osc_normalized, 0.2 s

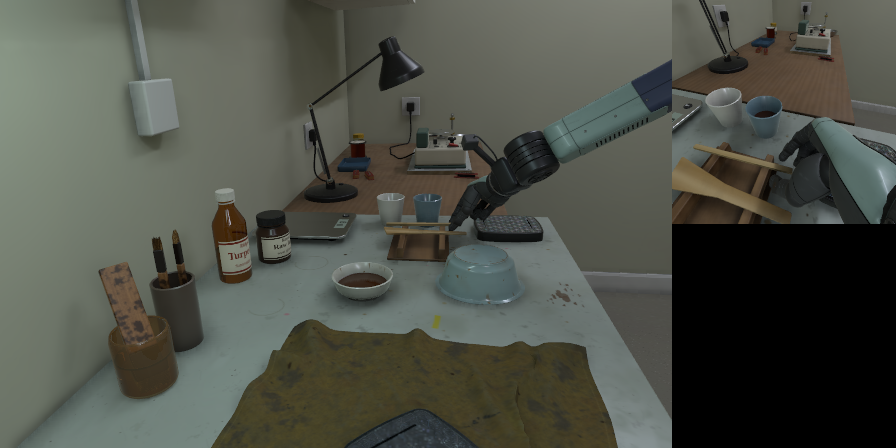R 649 -55 36, 41 39 -83, 69 -72 0, 11, tips 15 28 124, 15 65 125, 7 44 74, -10 40 66, -21 39 59. Camera -38 663 384, 80 -49 -33, -54 -84 -6

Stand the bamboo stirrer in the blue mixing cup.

[0.000, 0.000, 0.000, 0.000, 0.000, 0.000, 0.91, 0.000, 0.031, 0.000, 0.001, -0.037, 0.001, 0.000, 0.000, 0.000, 0.000, 0.000, 0.000, 0.000, 0.000, 0.000]
